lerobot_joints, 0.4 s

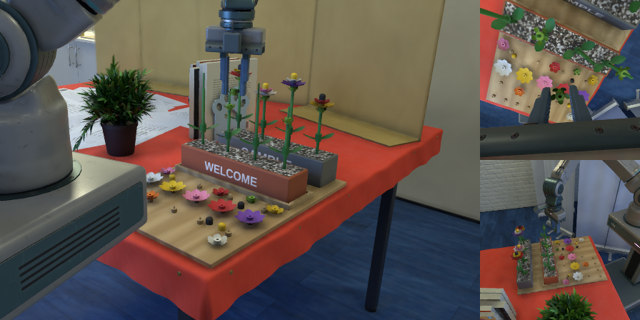R joints -120 -52 -108 107 -56 65 21, 536 -91 239, 0 0 -100, 22 -97 0, 26. Torso joints 563. Base. Camera -351 -485 442, 86 37 -34, 40 -91 4
{"j1.pos": -120.3, "j2.pos": -52.0, "j3.pos": -107.9, "j4.pos": 107.4, "j5.pos": -55.6, "j6.pos": 65.5, "j7.pos": 20.8, "grip.pos": 24, "t1.pos": 562.7, "forward.pos": 0.0, "left.pos": 0.0, "turn_left.pos": 0.0}

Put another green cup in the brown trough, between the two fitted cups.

{"j1.pos": -124.2, "j2.pos": -53.1, "j3.pos": -110.4, "j4.pos": 94.3, "j5.pos": -53.0, "j6.pos": 71.0, "j7.pos": 22.6, "grip.pos": 22, "t1.pos": 562.7, "forward.pos": -0.2, "left.pos": 0.0, "turn_left.pos": 0.0}
